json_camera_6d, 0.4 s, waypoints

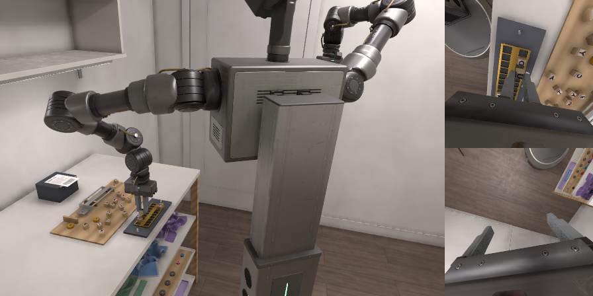R 471 -295 1381, -4 92 39, -95 8 -29, 110. L -308 234 1162, -4 92 39, -97 -13 20, 17. Base. Camera 742, 4 -92 -39
{"right": {"position": [0.471, -0.295, 1.381], "rotation": [0.295, 0.387, -0.874, -0.955, 0.078, -0.288], "gripper": 0.110}, "left": {"position": [-0.308, 0.234, 1.162], "rotation": [-0.237, 0.369, -0.899, -0.971, -0.129, 0.203], "gripper": 0.017}, "base": [0.000, 0.000, 0.000]}

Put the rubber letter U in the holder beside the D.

{"right": {"position": [0.471, -0.295, 1.381], "rotation": [0.295, 0.387, -0.874, -0.955, 0.078, -0.287], "gripper": 0.110}, "left": {"position": [-0.308, 0.236, 1.163], "rotation": [-0.240, 0.369, -0.898, -0.970, -0.130, 0.206], "gripper": 0.013}, "base": [0.000, 0.000, 0.000]}
